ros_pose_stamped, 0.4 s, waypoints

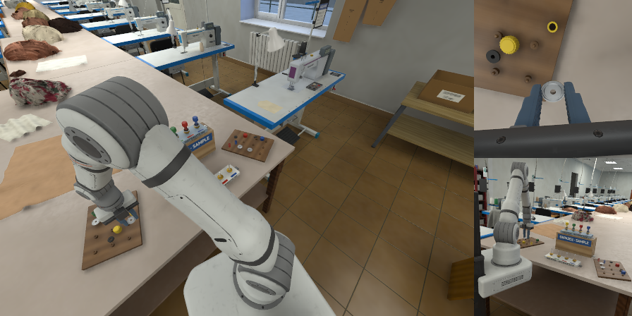R 430 334 98, 0 0 -100, 30 -95 0, 27. Base. Camera -5 113 730, 61 -32 -73, -46 -89 0
pose: {position: {x: 0.4295, y: 0.3343, z: 0.0976}, orientation: {x: 0.988, y: 0.152, z: 0.001, w: 0.000}}
gripper: {position: 0.0268}
base: {forward: 0.0000, left: 0.0000, turn_left: 0.000}

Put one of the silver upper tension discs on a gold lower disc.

pose: {position: {x: 0.4509, y: 0.1731, z: 0.1072}, orientation: {x: 0.988, y: 0.152, z: 0.001, w: 0.003}}
gripper: {position: 0.0163}
base: {forward: 0.0002, left: 0.0000, turn_left: 0.000}
